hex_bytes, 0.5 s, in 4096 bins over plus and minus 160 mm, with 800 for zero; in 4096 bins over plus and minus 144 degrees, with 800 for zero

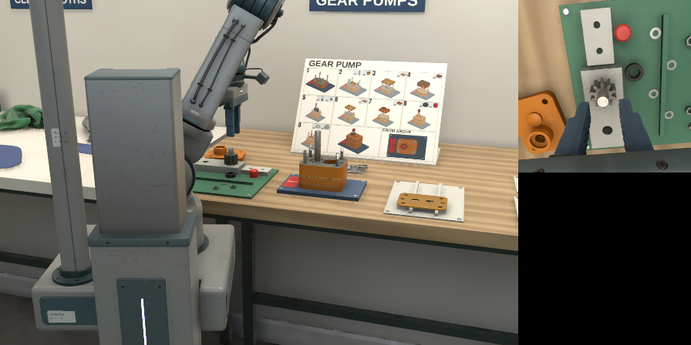R -72 379 1531, 0 100 -1, -32 -1 -95, 28. Camera 492, 0 31 95, 100 1 0

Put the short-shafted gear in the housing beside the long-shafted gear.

7B17F88D9800800800BE7
